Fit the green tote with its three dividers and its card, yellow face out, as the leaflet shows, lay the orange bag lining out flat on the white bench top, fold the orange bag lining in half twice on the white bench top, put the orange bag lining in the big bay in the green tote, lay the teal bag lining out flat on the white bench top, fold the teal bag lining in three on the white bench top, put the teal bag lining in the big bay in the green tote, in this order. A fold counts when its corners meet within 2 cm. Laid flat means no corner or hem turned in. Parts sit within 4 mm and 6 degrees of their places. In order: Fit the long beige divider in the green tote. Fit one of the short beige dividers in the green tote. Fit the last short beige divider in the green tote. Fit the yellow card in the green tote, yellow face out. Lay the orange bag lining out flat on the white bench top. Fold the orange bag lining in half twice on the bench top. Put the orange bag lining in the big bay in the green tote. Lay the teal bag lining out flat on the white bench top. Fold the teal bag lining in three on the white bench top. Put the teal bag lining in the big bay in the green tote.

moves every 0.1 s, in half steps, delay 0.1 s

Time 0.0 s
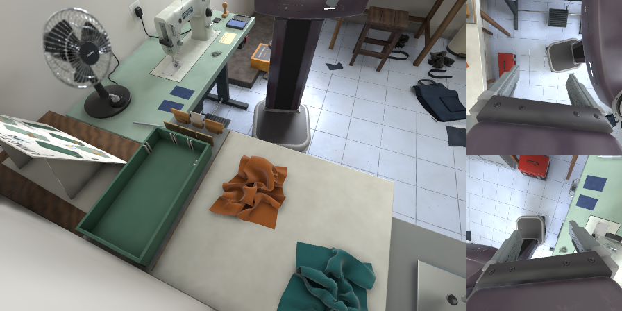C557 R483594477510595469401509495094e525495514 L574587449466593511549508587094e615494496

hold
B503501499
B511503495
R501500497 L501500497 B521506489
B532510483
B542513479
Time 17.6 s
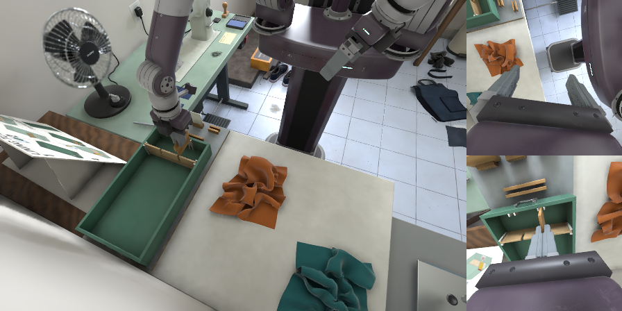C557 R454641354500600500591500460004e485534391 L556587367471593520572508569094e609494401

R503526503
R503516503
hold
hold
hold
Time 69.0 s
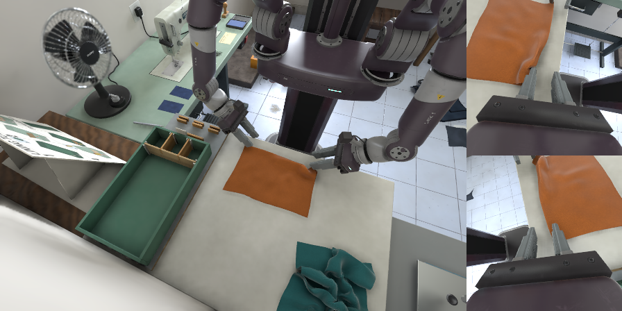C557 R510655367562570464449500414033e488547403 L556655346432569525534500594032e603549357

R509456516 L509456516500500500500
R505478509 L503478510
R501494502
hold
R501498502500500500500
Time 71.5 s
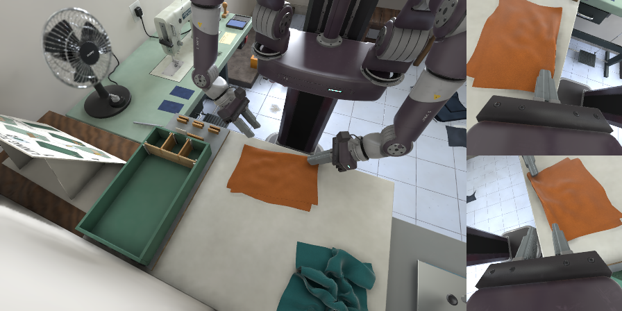C557 R511648369562570464449500414033e491543406 L555656347428567517523500597000e603549359

L504468507
hold
hold
L501498502
R493500480501516502484 L507496481500502500500
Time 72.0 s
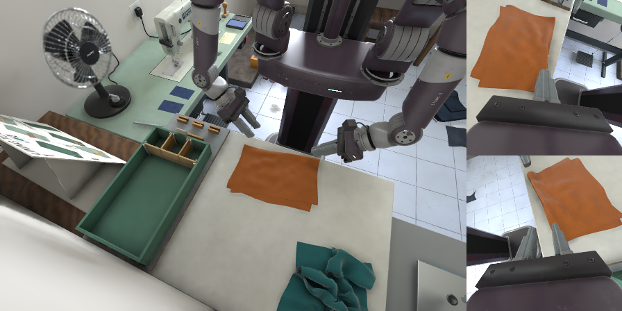C557 R511648369562570464449500414033e491543406 L555650348428567517524500597000e604546361

R480502439504546505500 L519498445501506502500
R467504408505568506470 L524500417500508503500
R462506399505576506500 L525504408500510503500
R457508403505576506500 L519506411
R454512408504574505500 L510510416500504500500
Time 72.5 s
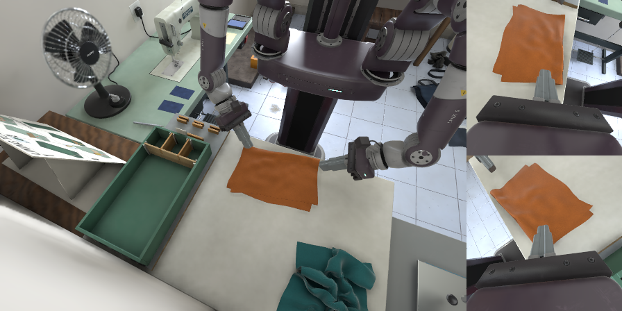C557 R504650350536574443415501447000e498543401 L560650331428566523530500595000e607553350

R450514409503572503500 L503514419
R447516409501570502500 L498518420
R460514431501554502500 L497516437
R483506467500530503500 L497508469
hold
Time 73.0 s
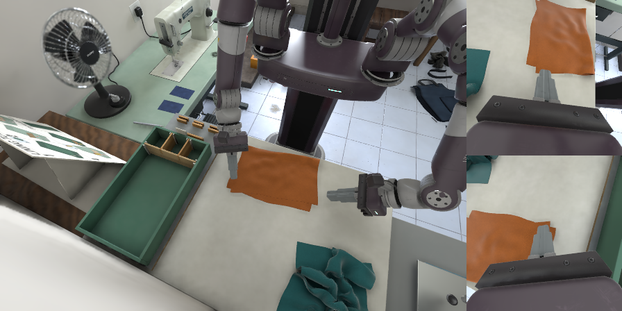C557 R492655329501576435400501500000e505548394 L561654312429566524532499595000e608562341

R498494504498502501500
hold
hold
hold
hold
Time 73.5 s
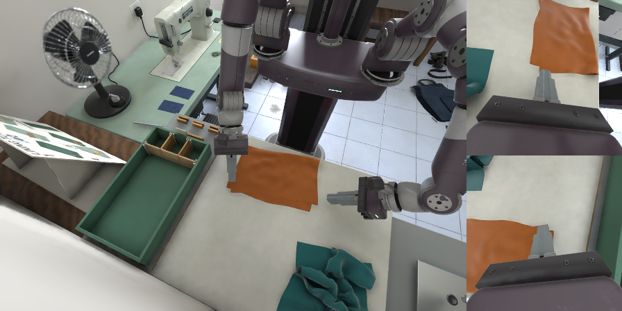C557 R492654329499576435400500502000e506548394 L560654312428566523531500595000e607562341

L484506509
L469514513
L460520515
L463520512500498500500
L478524508
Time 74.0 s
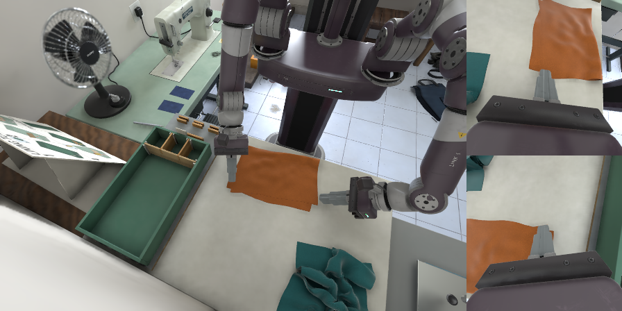C557 R492654329499576435400500502000e506548394 L554658314428566523531500595000e603565341

L494524505
L500514503
L501504502
hold
hold
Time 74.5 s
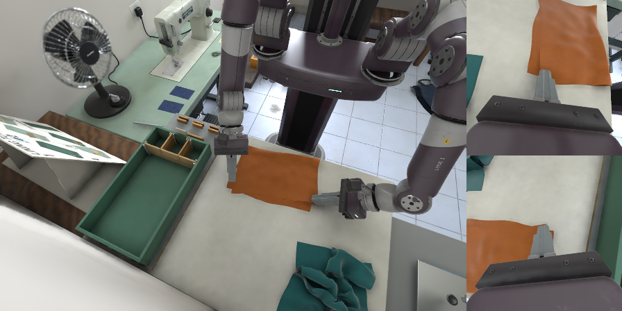C557 R492654329499576435400500502000e506548394 L552661314428565523530500595000e602567340

L501504502499500498500
L497504497
L493504488
L486504480
L485504479
L485504479
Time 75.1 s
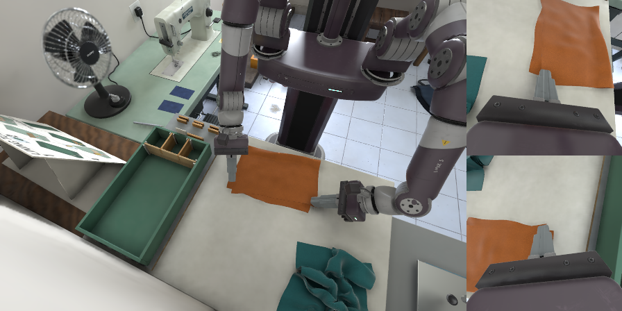C557 R492654329499576435400500502000e506548394 L550661311428566523531500595000e601569339

L485504479
L489504483
hold
L499504498
hold
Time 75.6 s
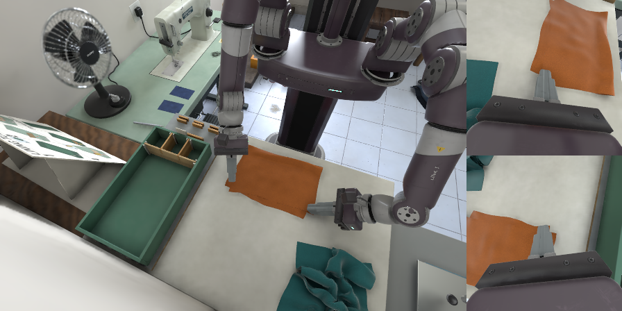C557 R492654329499576435400500502000e506548394 L548661307428566523531500595000e600571338

hold
R510500499501470502511 L500488506500500500511
R518500500503438503522 L503472513500502500540
R518502506504426502500 L506464526500506500538
R519502510506424500512 L511468535500510500500
R519500513504424502500 L509480526
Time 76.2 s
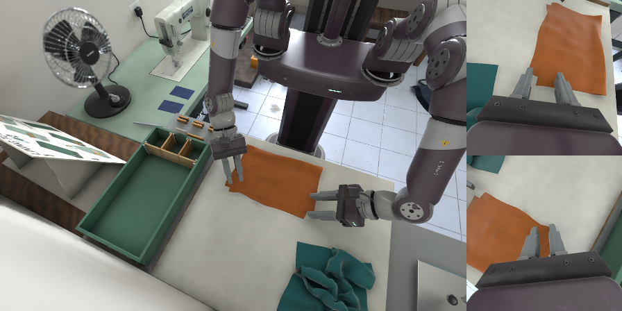C557 R495654328523577441408498462034e498549391 L548656311429566525533500594045e600565341

R519502513504424502511 L505492512
R517502511504424502500
R513502512504428502500
R507502512504454502500
R504500507
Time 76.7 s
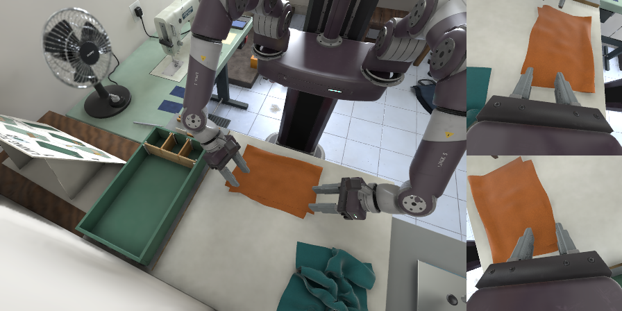C557 R499655331552580470450499413045e492556386 L549655313429566527535500594045e601564341

hold
hold
R501514502 L500514503498502501500
R501528502 L497530503
R501532502 L497534503
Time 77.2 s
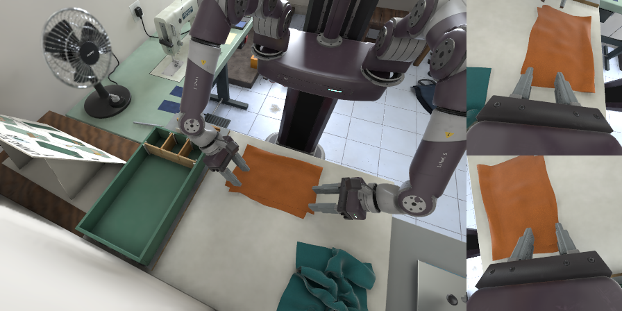C557 R500657331553580472453500412045e492558385 L549657313429565527536500593045e600567340

R500526503 L500528503
R500516503 L501516504
hold
hold
R500500500500500500490 L501506502500500500490
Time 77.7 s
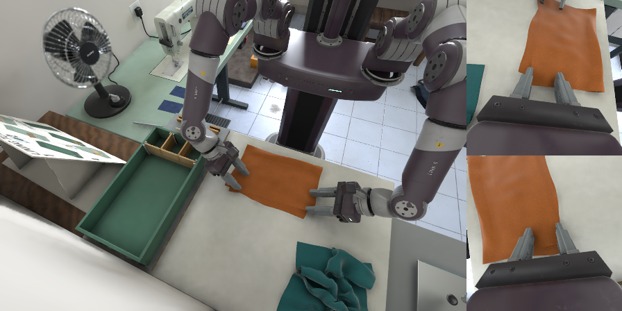C557 R499662331553580471453500412045e491561383 L549661313429565527536501593044e600569339

R500500500499500498490 L501504504500500500490
R501500502500500500490 L501504502499500498490
R501500502501500502490 L500506500499500498490
R501500502502500499492 L500504500499500498493
R501500502500500497490 L501504502499500498490
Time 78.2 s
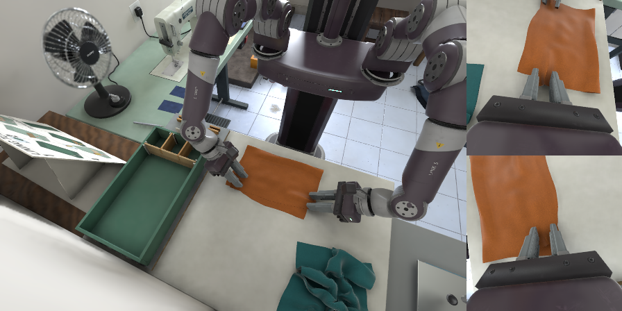C557 R499662331553580471453499412025e491561383 L549661313429565527536500593018e600569339

R501500502500500500490 L500504500499500498491
R501500502501500502492 L500504500499500498493
R501500502501500502495
R501498502500500500500 L500502503500500500495
hold
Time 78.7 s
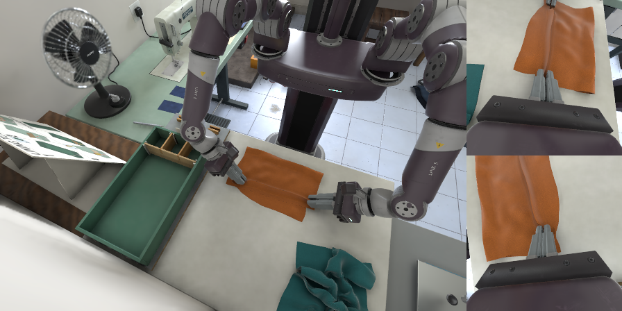C557 R499662331553580472453500412003e491561383 L549661313429565527536500593002e600569339

R501496502
hold
hold
hold
R501482504 L501484504
R502466509 L502466509499500498500
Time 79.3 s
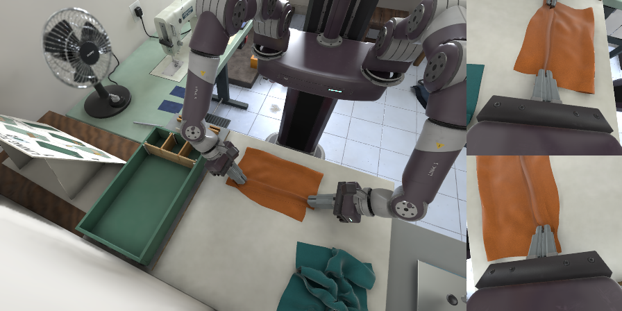C557 R500661331554580472453500412003e491560384 L549661313429565528536500593002e600568340

R503454516 L503450513
R504450520501500502500 L504446517
R504450523 L504442520500500500500
R506450526 L505440525
R509452529 L506442529
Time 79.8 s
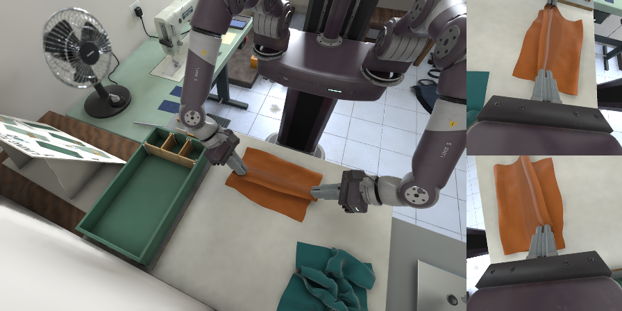C557 R500649335553580471453500412003e494549390 L550648317429566526535501593002e601556347

R510452533 L507446530
R510454536 L509448532
R508458535 L509454532
R507474523 L505472522
hold
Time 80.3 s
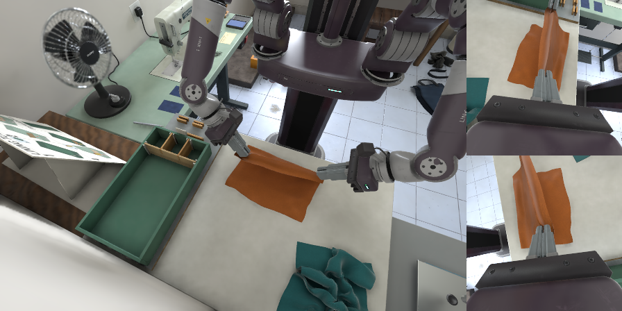C557 R503638344553580471453499412003e498539398 L551635325429566526536501593002e603545355

L500498500
hold
hold
hold
R501498504
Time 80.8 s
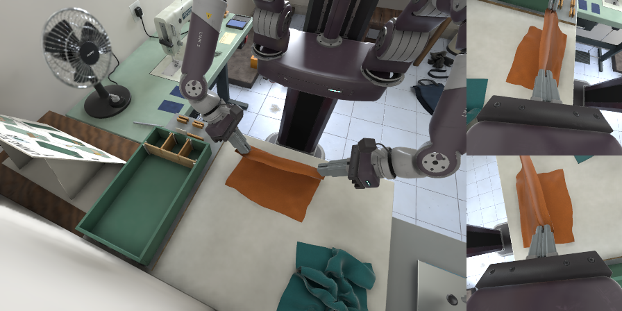C557 R503638344553580472453500412003e498539398 L551634325429565527536501593002e603545355

R500498503
R500498503
hold
hold
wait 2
R497510500501504502500 L493514488500504500500
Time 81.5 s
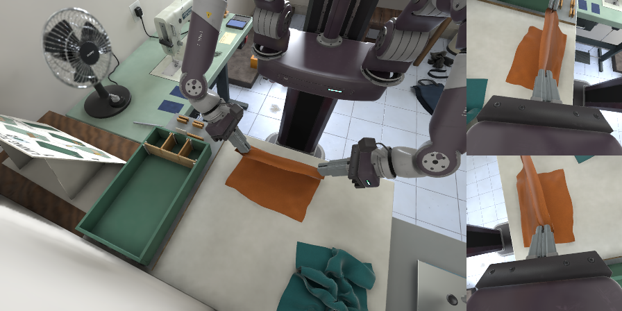C557 R503637344553580472453500412003e498539398 L551634325429565527536501593002e603545355

R494522500501508504500 L485528476500506500500
R495530497501510504500 L480536470500508500500
R495530497503510503500 L483536470500508500500
R493532495503510503500 L484538474498506501500
R492532494501510504500 L486538478498506501500
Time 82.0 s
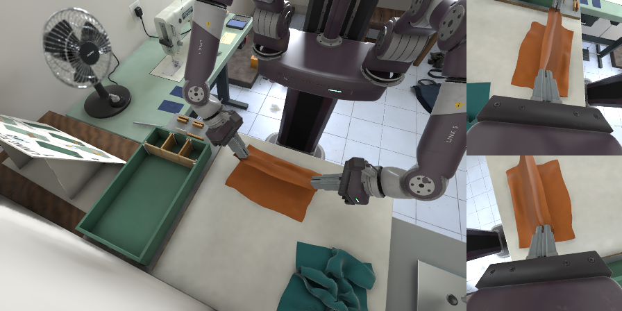C557 R501645343548582469446501416003e496543396 L547644318431565532543500591002e599556346

R492534491500508503500 L489538481
R493538488501508502500 L490540482499504498500
R491540486501508502500 L491540484499504498500
R493536488500506503500 L493538485498504501500
R495520491500504503500 L496524493498502501500
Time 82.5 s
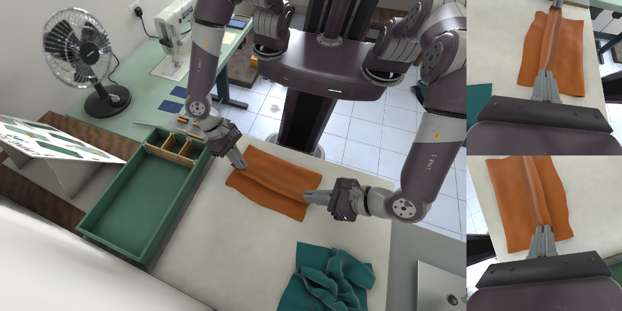C557 R499655339545583467440500420003e494550391 L544654313433565535547500588002e597568340

R499506498
hold
hold
hold
hold
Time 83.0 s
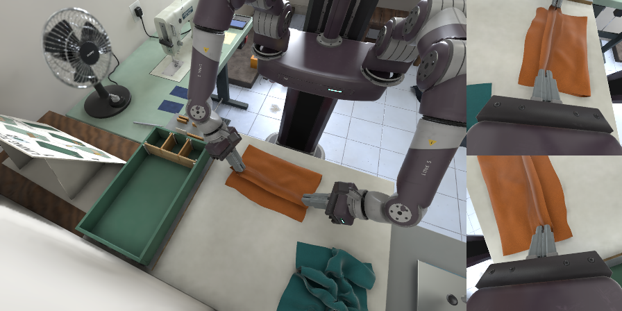C557 R499656339544583467440500420003e494550390 L544655313433565535547501588002e596569339

R500498500 L500498500
R500498500 L500498500
hold
hold
R497512497 L500512497
R495524491 L498524494
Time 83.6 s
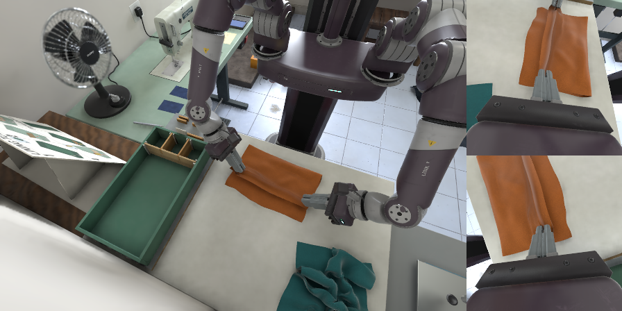C557 R498656339544583467440500420003e494551390 L543656312433565535547501588002e596570339

R496528493 L497526497
R497522497500500500507 L499520498500500500510
R497510500 L499510498500500500508
R497502497498500501507 L499502496500500500506
R498500494 L496502493
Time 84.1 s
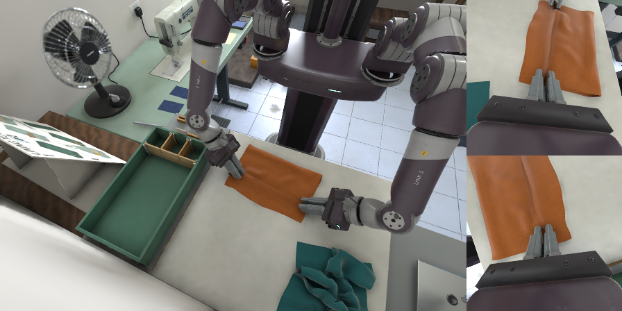C557 R497662337544583467440500420015e492556387 L543661311433565536547500588010e596574337

R498500494500500500506 L495502491499500498514
R496500493 L494502492
R495500494500500500506 L495502494497500500508
R498500494 L495502494
R498500494 L495502494500500500500
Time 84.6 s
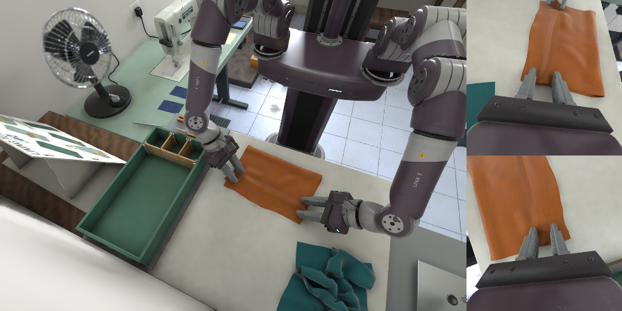C557 R496662335544583467440500420027e492557387 L542661309433565535547501588034e595576336

L496502495
hold
hold
hold
R499500498500500500506 L499502498499500498505
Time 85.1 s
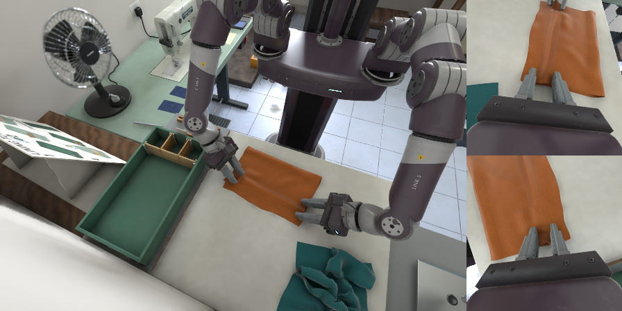C557 R496662335544583467440500420027e492557387 L541661308433565536547500588034e595577336

R497500497500500500511 L497502497499500498511
R496500495 L496502495
R496500495 L496500495
R497496497 L497496497
R500488500 L500488500
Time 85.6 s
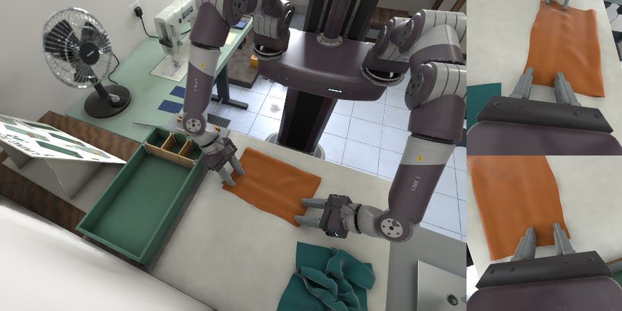C557 R495662333544583467440500420038e491557386 L540660306433566536547500588045e594577336

R504470507 L509470508
R507452518 L523454515
R515442537 L543444524
R523444552 L556448529
R517464538500500500500 L541466521
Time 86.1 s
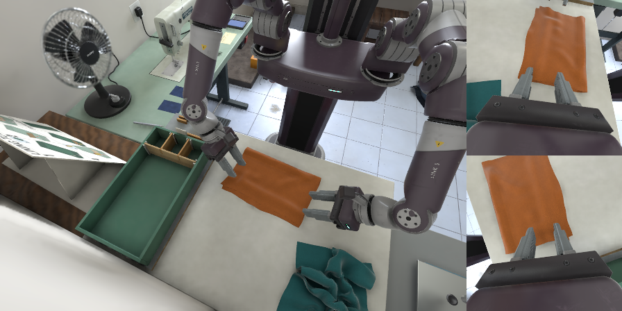C557 R498651340544583466440500420038e495546393 L548650310433566535547501588045e599565340

R506486516 L518486509
hold
hold
R512506511497522497491 L485508497501482502489
R524514522493544495481 L468514493500462503478
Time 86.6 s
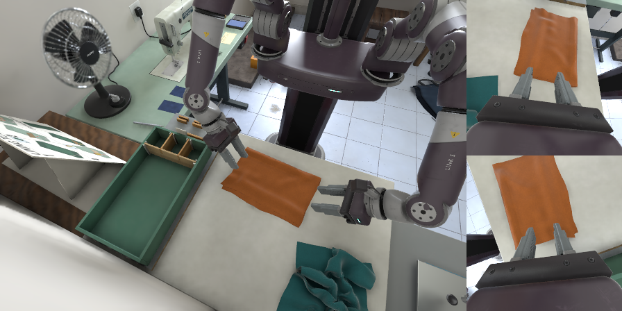C557 R499650342543583464435500424030e496544395 L549649310432565532543500590043e600564341

R527520529492552496500e519492516 L460518492498454501500
R524520529493552495491e519494510 L461520491500452500488
R522522526493554495500 L463522487500452500500
R522522526493554495490 L462520485500452500489
R522520529493554495500 L463518487500452500500
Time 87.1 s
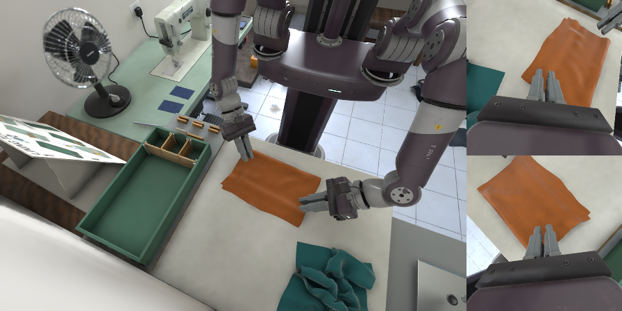C557 R506656349523578442407500462000e502544399 L538655307424565502502500600000e596562345

R519520529495550497500 L468520490500454500500
R510526518496534498500 L482528494500470500500
R505530509 L494532500
R500522503 L500524500
hold
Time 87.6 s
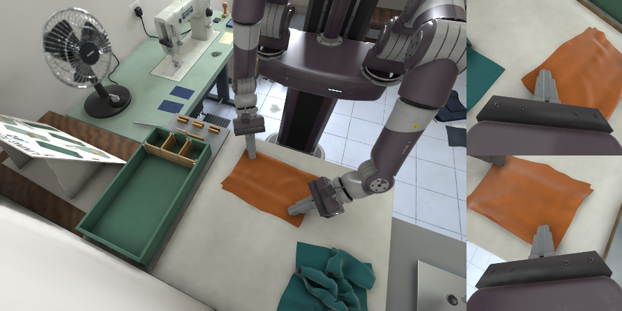C557 R508662352510576435401500486000e510551404 L534661305425564486481499598000e592565348

hold
R501504502
hold
R496504498 L504506505
R476506478 L523508518500512497500
R454506455 L541508533500520497500
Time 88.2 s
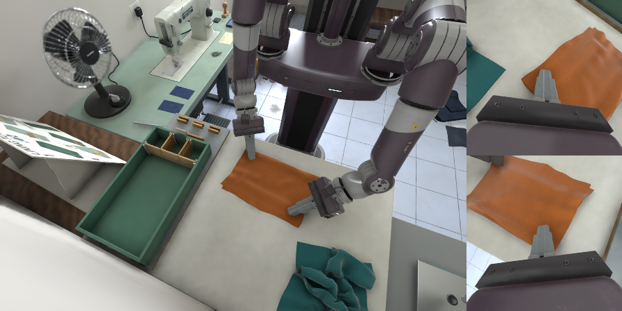C557 R506662351510576435401500486000e508551403 L535661306424564488484500599000e593565347

R447506437 L549508545502508496500
R448506429e482512479 L546508555502490496500e518474519
R458506423e488530476 L537506566502482496500e509482514
R469506416 L529506572503478495500
R482506413 L516506578503478495500
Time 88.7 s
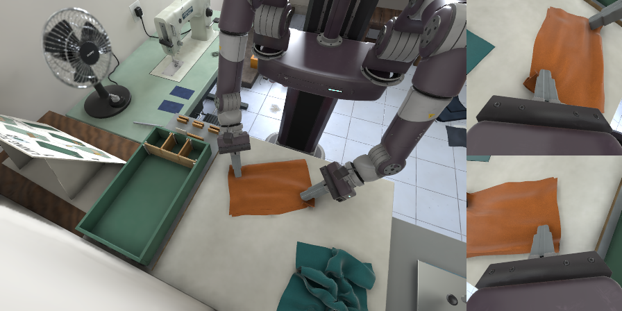C557 R495662332510576436401501485000e503556396 L546661320426565482477501597000e597558352

R496506412 L506506581503478495500
R510508413 L496506585503484495500
R520508418 L490506581503488495500
R516508447 L491506555e498502559
hold
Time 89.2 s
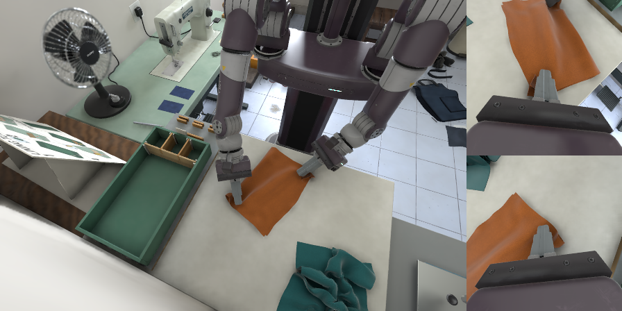C557 R497662312510576436401501486000e506561386 L545661338431567472463501593000e594555369

L501506507
R500508497
R502502499 L501502504
R500480500 L503482503
R503456503500496500514 L499460498503504500514
